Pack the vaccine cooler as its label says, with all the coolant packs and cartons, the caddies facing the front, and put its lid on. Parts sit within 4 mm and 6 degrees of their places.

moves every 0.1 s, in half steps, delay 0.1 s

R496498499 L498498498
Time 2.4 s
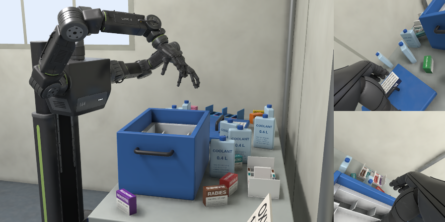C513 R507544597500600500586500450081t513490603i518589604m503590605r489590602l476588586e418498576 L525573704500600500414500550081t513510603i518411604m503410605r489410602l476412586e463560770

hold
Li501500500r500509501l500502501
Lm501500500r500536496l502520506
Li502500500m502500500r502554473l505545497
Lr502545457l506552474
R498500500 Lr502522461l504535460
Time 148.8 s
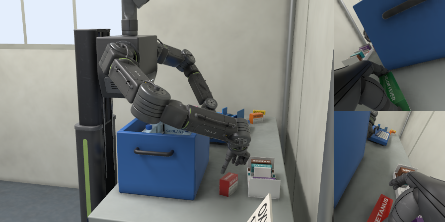C513 R554619547472594519556500583081t512489603i520589604m505589605r491533555l482532550e489552501 L539632656470592476481519596075t513504605i520414605m505419605r491465547l482465543e521544731

hold
hold
R498516500 L498474500
R498532500498500502500e516510511 L500444498
R498548500 L501408496
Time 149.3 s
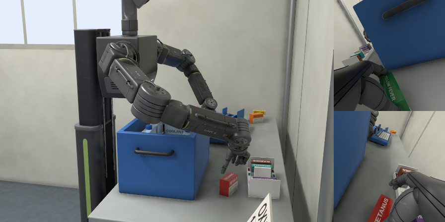C513 R554620547472594519556500583081t512489603i520589604m505589605r491533555l482532550e489553502 L539630656470592476481519596075t512504605i520415605m505419605r491465547l482465543e520542733

R500552500t500503501i500497501m500497500 L501384494
R498550500 L504370489
R498540500t500508501i500495501 L507366484
R498526498t500508501i500495500m500494500 L514366475
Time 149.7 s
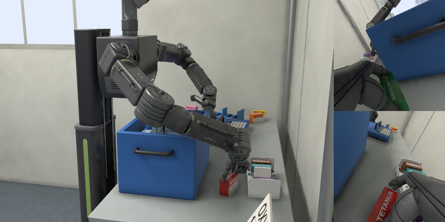C513 R554629547470594519556501583081t512492604i520587605m505587605r491533555l482532550e491557504 L540610655470592476481519596075t512504605i520415605m505419605r491465547l482465543e513534738

Ri500495500 L518370468500496500500
Rt500501500i500501500m500495500 L523384459502484500500
R498500500m500495500 L529402450504470497500
Rt499504501i500497501m500498501 L537428436503460495500
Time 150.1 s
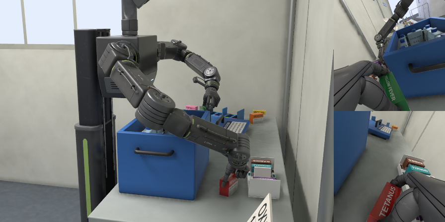C513 R554631547471594519556501583074t513497604i520584605m505582605r491533555l482532550e492558505 L544589649472593476476518596075t512504605i520415605m505419605r491465547l482465543e511530739

Rt500509501i500491501m500497500r500501499l500501499 L543450427503454495500
Rt500515501i500490501m500496500r500500497l501500498 L548470418503452495500
Rt500515501m500494500 L549484414505452495500e580482450
Rr500500498l501500498 L550492409505454495500t500492502r500499500e590482438
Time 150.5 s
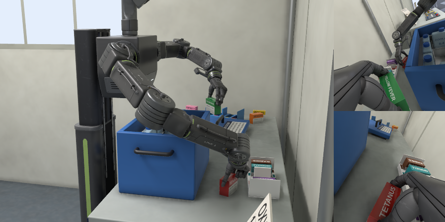C513 R554631547471594519556501583070t513498604i520581606m505581605r492534554l482533549e492558505 L551581639480594473455516588075t512504605i520415605m505419605r491465547l482465543e517529736

Rr500500498l501500498 L550496409505454495500
Rr500500498 L552498409505454495500
Rr500500498l500500498 L550498409505452495500
L547498406505452495500
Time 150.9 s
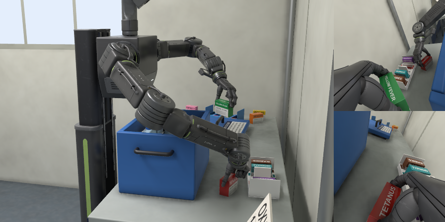C513 R554631547471594518556501583070t513499604i520581605m505581605r492534551l483533546e491558505 L562580621491596473431513571075t512504605i520415605m505419606r491464547l482465543e537527720

Rt500513501r500500498l500500498 L543498404506452497500
L536500400506452497500
L530500399506452497500e565510360
Rr500501498l500501499 L521500396508452499500e556506351
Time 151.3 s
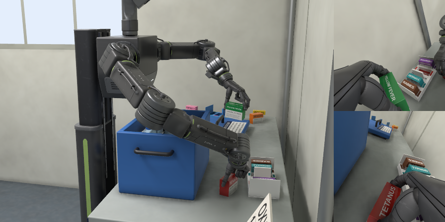C513 R554631547471594518556501583070t513499605i520581605m505581605r492533549l482533544e491558505 L570580605499597475414512549075t512504605i520415605m505419606r491464547l482465543e550530700

L513500396508454499500e544488341
L506500393508454500500e528470336
L501506396508454500500e514456335
Re505500503 L496530411508456500500e499466343
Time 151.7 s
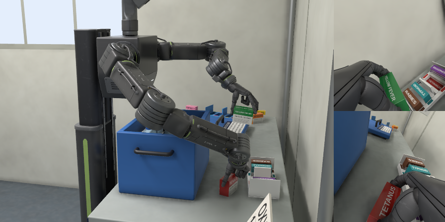C513 R554631547471594518556501583069t513499605i520581605m505581605r492534548l482534544e491558505 L574580589505598479404511528075t512504605i520415605m505419606r491464547l482465543e556528680

L493560430506460501500e488480362
L494592456504474499500e483494389
L498610476e485516419
L499604492e491534451
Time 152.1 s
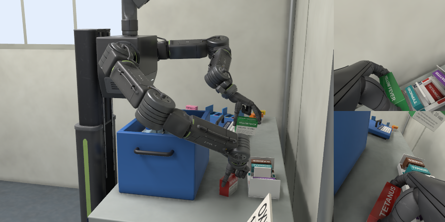C513 R554631547471594519556501583069t513499605i520581605m505581605r492534548l482534543e492557505 L573589575508598484401509505075t512504605i520415605m505419606r491464547l482465543e555523655

L498582500e494538471
L496550503e495530485
L498522502500500500500
hold
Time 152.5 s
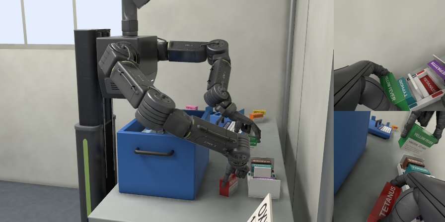C513 R554631547471594519556501583069t513499605i520581605m505581605r492534548l482534543e491558504 L573604573509598485401509503074t512504605i520416606m505419606r491464547l482465543e554529648

hold
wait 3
L499498504
L499498506
hold
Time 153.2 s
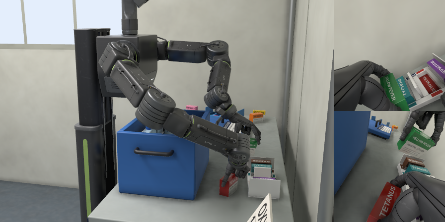C513 R554631547471594519556501583069t513499605i520581605m505581605r492534548l482534543e492557505 L573605574509598485400509503074t512504605i520416606m505419606r491464547l482465543e554529648

hold
Li500505501
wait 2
R498478502500502498500 L508480511500510500500
R498458502500508498500 L519464523498520498500
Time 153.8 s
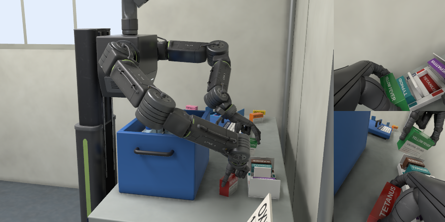C513 R554631547471594519556501583069t513499605i520581605m505581605r492534548l482534543e491557505 L574605574508599485401509505074t512504605i520416606m505419606r491464547l482465543e554529649

R502440502498520498500 L539464544498532498500
R505432503495532497500t502513501i499494501m500494500r500501499l500501499 L554480561498538498500
R509430504493540497500 L552506559498536498500e511516593
R513430506493542497500 L539524544498530498500
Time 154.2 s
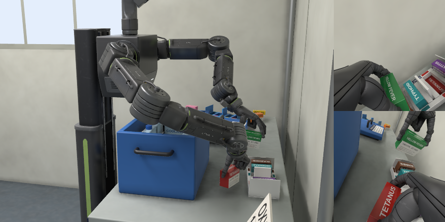C513 R555620547476595520568502573070t513499605i520581605m505581605r492535547l482534543e486550499 L582601582506598483404510525074t512504605i520416606m505419606r491464547l482465543e557525664

R520434507494544499500 L519524523498518500500
R526438507494544499500
R536444509492544500500e511458494
R543450512492544500500
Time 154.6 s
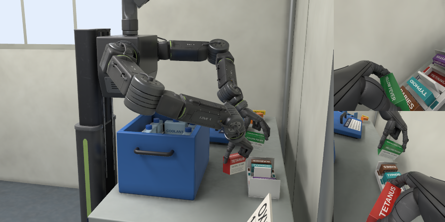C513 R559611548481596522583504555070t514499605i520582605m505581605r492535547l482535543e484545497 L584604585505598481406510532074t512504605i520416606m505419606r491464547l482465543e557528668

R552458515492544500500
R556466516492544500500
R562476515492544500500t499513501r499501500
R564482515492544501500
